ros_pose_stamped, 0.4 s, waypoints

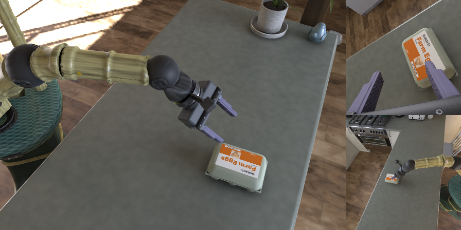R 477 644 183, 31 63 -71, 59 -72 -37, 67. Camera 872 372 781, -60 20 -77, 32 95 0
pose: {position: {x: 0.4769, y: 0.6436, z: 0.1828}, orientation: {x: -0.890, y: -0.254, z: -0.255, w: 0.279}}
gripper: {position: 0.0666}

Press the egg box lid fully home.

pose: {position: {x: 0.4756, y: 0.6401, z: 0.1858}, orientation: {x: -0.891, y: -0.255, z: -0.254, w: 0.277}}
gripper: {position: 0.1100}
